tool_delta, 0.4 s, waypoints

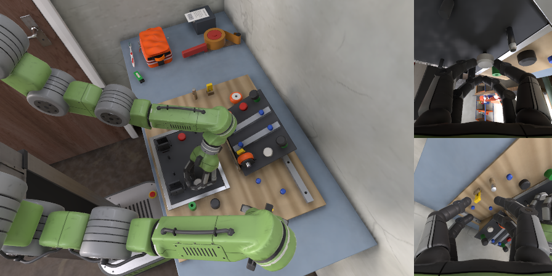R 92 679 120, 11 95 29, -93 0 36, 40, tips 18 -28 146, 18 28 146, -18 28 146, -18 -28 147. L -106 792 268, -39 80 -46, 76 0 -65, 27, tips 18 25 146, 18 -18 146, -18 -6 145, -18 6 145. Base. Camera 856, -7 87 49, 100 8 0

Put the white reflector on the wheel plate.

R500500500500500500501t500500500i500500500m500500500r500500500 L502499503500500500485t500493498i500509497m500508497r500492497 B500500500
